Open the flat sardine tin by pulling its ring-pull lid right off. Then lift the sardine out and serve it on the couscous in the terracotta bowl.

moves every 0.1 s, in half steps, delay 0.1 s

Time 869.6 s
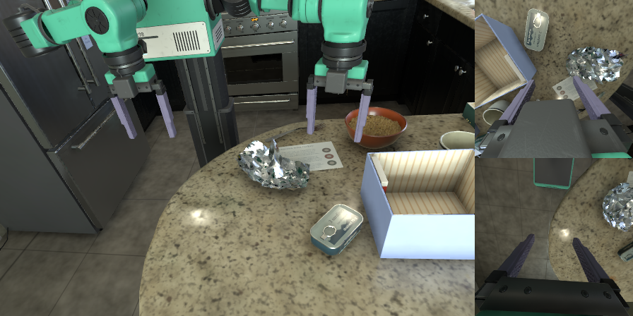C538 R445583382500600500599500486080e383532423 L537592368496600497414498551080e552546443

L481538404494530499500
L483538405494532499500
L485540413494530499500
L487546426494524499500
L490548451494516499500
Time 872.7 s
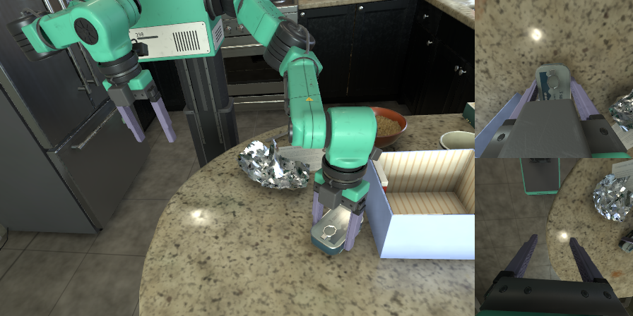C538 R449585379513599508593491464067e385535423 L531626340494600494433500574060e522557417

R523516476521548476500 L486476507500504500500
R526514475520550473493 L475458511500510500500e525496515
R528514473520550473500 L459460520500520500500e529500516
R526512473520550471493 L441474527500530500500e522506515
R524512472520550471500 L424486531500536502500
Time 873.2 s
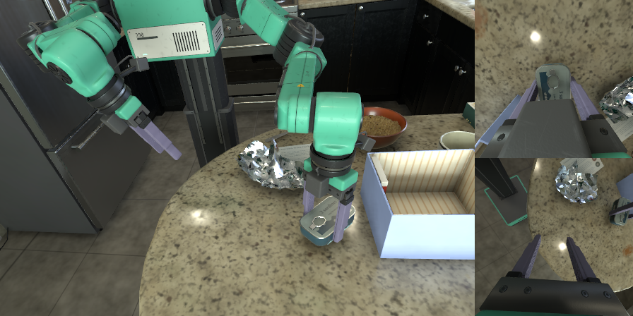C538 R456589371541590515564484425046e388542423 L523620343494600495444501583060e529558421

R524512472520550471493 L412490533502538502500
R524512472520550473500 L405490534502540500500
R522512474522550474494e493524507 L403490535502540500500
R519508477520546473500e486524509 L407490536500538500500
R518508483517542477500e484526509 L407492536500538500500
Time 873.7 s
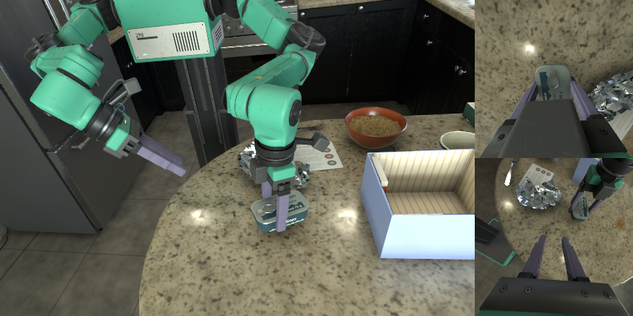C538 R463593363567574507521491403033e385549424 L499618351492600498477501597060e529561423

R528516483512534482500 L409492535502538500500
R537526479509526486500 L416490530502534502500
R542530484508520489500 L436494524500526502500
R538528493506516491500 L458496518500518500500
R525516499503510495500 L477496512500510500500
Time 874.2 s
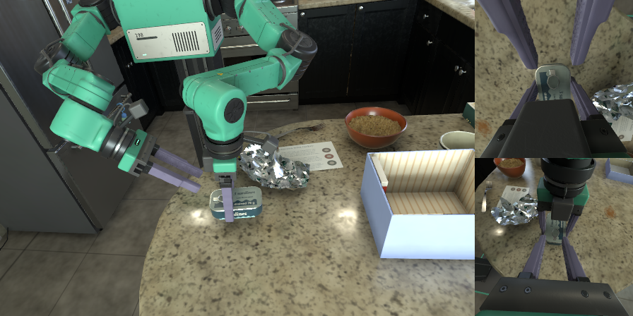C538 R472600358576565497497500400033e389555425 L480616358492600500504500600060e524563421

hold
R497498504
hold
hold
hold
R499496506 L500498502
